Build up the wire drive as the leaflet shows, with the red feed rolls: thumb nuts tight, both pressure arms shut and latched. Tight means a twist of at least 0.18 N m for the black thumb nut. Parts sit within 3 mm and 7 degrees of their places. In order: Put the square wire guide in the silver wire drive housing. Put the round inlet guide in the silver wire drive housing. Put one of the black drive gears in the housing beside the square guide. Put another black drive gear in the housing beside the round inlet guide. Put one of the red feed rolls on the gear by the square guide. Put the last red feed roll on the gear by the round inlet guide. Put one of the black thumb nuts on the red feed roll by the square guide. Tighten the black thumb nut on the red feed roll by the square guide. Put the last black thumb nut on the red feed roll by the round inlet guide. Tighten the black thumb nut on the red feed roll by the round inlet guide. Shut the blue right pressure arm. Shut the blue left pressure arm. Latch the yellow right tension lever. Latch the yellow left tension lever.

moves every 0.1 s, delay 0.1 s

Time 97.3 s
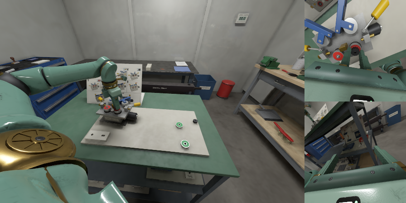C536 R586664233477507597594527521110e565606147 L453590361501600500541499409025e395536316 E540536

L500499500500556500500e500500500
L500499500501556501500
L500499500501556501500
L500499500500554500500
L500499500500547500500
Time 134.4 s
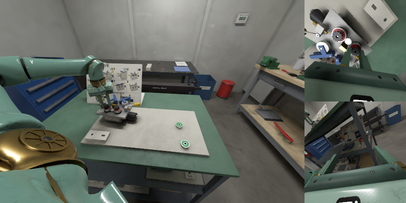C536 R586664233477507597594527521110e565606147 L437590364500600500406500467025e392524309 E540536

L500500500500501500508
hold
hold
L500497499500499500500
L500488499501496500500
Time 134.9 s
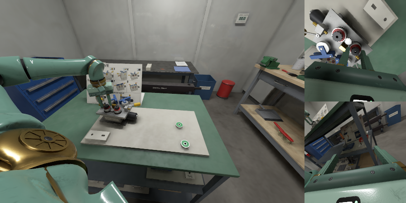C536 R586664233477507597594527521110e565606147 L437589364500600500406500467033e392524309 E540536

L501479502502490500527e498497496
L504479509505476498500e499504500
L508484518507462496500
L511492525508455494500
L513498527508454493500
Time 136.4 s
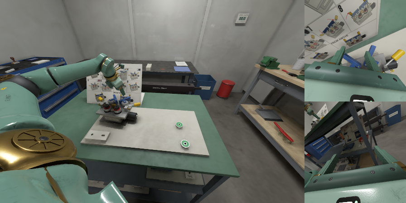C536 R586664233477507597594527521110e565606146 L452589397509590543587513453060e398540320 E540536

L503524507504468482500
L501520502503478487500
L499511496502489493500
L498503491
L497500486
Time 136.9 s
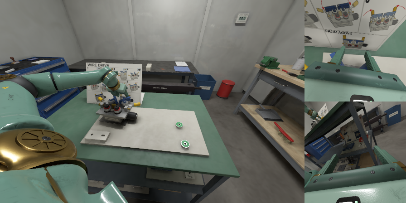C536 R586664233477507597594527521110e565606147 L452596396511587549598500479060e396538318 E540536

L496500482500500500520
L495500480
L496500480e493488489
L497500485e494493491
L498500490
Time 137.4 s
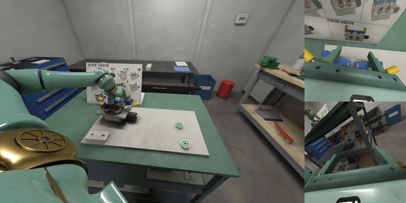C536 R586664233477507597594527521110e565606147 L451596388511586549598500479080e393532313 E540536

L498501495
hold
hold
L499501497499499500500
L499501496499497500500
hold
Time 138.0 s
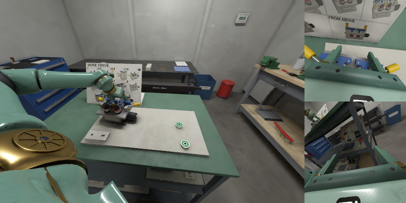C536 R586664233477507597594527521110e565606146 L450596387509586550598500481080e393531312 E540536

hold
hold
L501489499
L504476501499497500500
L514460497499493500500
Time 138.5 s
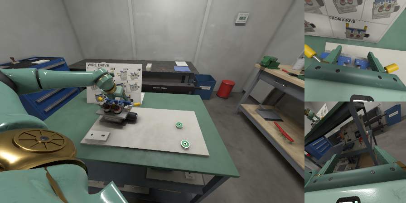C536 R586664233477507597594527521110e565606147 L451591387509587549598500482080e393531312 E540536

L526455489497489500460
L539466478496485500460
L546484470496482499460e535549539
L545501470497482499460e542546537
L541509474498484500461e542527531
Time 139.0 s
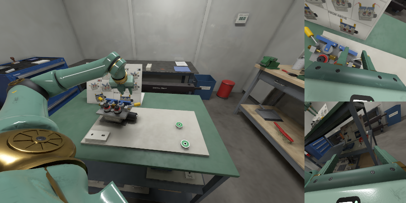C536 R586664233477507597594527521110e565606147 L472579375496589545599499511000e405548327 E540536

L535518477497486500500e534509523
L527530482498487500500e526501516
L519538486499489500500e517502510
L510534492499492500500e511502506
L503522499499496500500e506500503
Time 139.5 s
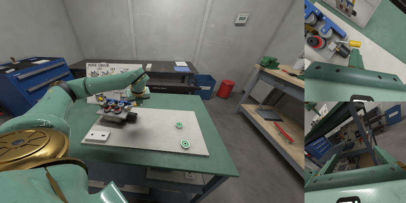C536 R586664233477507597594527521110e565606147 L483594368487590541595500531000e418551335 E540536

L501511507e504498502
L500503514e502499501
L496500523
L490499528500500500500
L483499526
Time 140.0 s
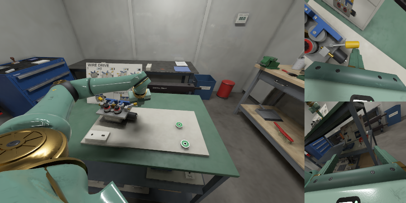C536 R586664233477507597594527521110e565606147 L481596377487591540595500531000e418550335 E540536

L480499519
L482499512
L488499506
L494499502
hold
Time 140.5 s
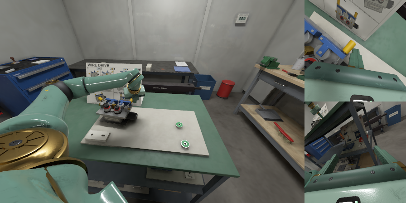C536 R586664233477507597594527521110e565606147 L474596383487591540595500531000e414549333 E540536

hold
L499488499
L496478499501501500500
L477474499502504500500
L456483498502509500500
L441491500503512500500
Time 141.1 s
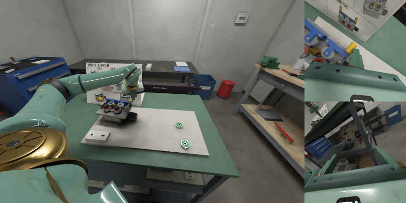C536 R586664233477507597594527521110e565606147 L465588382490590542597499524000e405545327 E540536

L437496501504514500500
L436498500505515500500
L436498500505515500500e464481444
L435499500505515500500
L437501501506515500500
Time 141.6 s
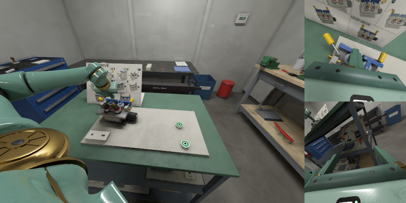C536 R587665234477507597594527521110e565606147 L431588382503586551600499497000e384534298 E540536

L444507500506513500500
L453513500505511501500
L471518500503508501500
L489518501502505500500e498507495
L501512504e500508503
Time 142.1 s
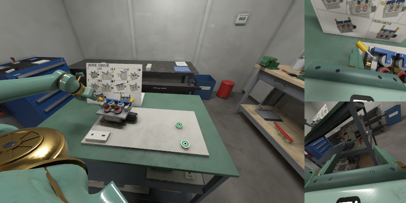C536 R586664233477507597594527521110e565606147 L412595383512582556598500480000e380534285 E540536

L507504508
L513500513
L519500516
L524500516
L526500514
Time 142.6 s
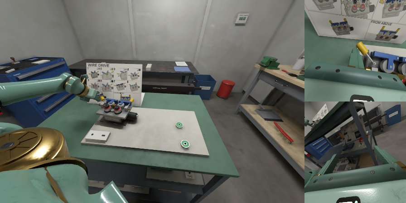C536 R586664233477507597594527521110e565606147 L419596389512582556598500479000e382536294 E540536

L524499514
L520499513
L514500510
L509500506
L504499503
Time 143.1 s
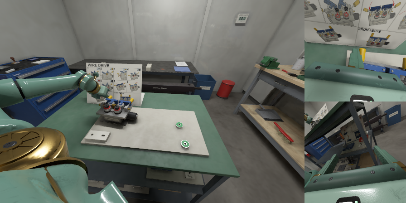C536 R586664233477507597594527521110e565606147 L428596395512582556598500480000e386538302 E540536

hold
hold
hold
hold
L500489501
L497477501
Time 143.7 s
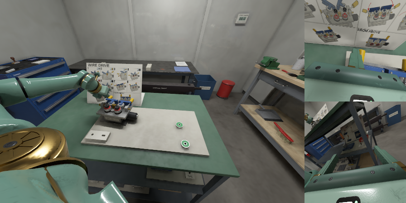C536 R587664233477507597594527521110e565606147 L428595395512582556598500479000e386537302 E540536

L494466495e495498490
L491462487500500500540e492497483
L491464472500500500540e489493473
L494469457500500500540e486491462
L495470451500500500530
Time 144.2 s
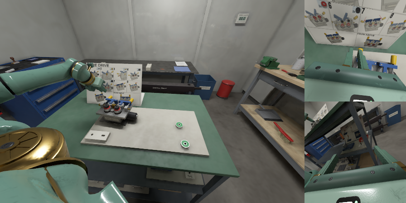C536 R586664233477507597594527521110e565606147 L425577384512582556598500479040e381534291 E540536

L496473453
L497481465
L498488478
L499495490
L499498496
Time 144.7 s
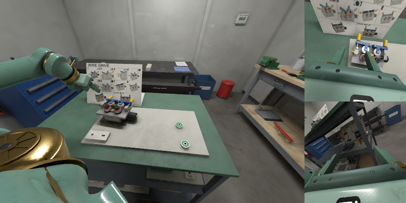C536 R586665234477507597594527521110e565606147 L423568369512582556598500479060e379532277 E540536

hold
hold
hold
hold
hold
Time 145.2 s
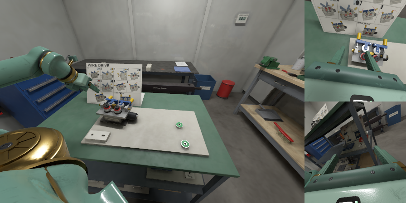C536 R586665233477507597594527521110e565606147 L423568369512582556598500479060e379531277 E540536

hold
hold
hold
hold
hold
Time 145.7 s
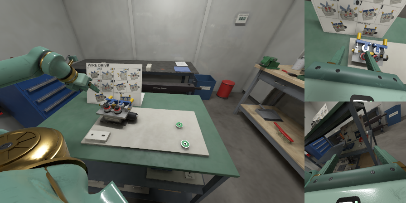C536 R586665233477507597594527521110e565606147 L423568369512582556598500479060e379531277 E540536

done
